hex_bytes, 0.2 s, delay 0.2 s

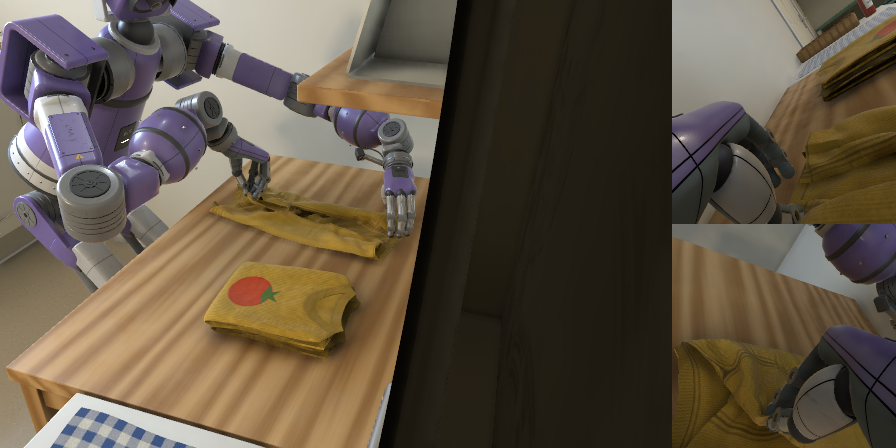R -172 529 1088, 0 100 0, 83 0 56, 0, tips 16 41 125, 22 49 125, 8 49 125, -13 47 122. L 135 567 993, 1 91 -41, -2 41 91, 24, tips 15 -27 124, 21 -66 125, 4 -66 125, -13 -67 121. Base. Camera 592, 2 49 87, 100 -3 0

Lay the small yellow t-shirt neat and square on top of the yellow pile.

8047F580E8017F980EFFB800800800800800800800800800800800800800800800800800800BB8800800800800800800800800800800800800800800800
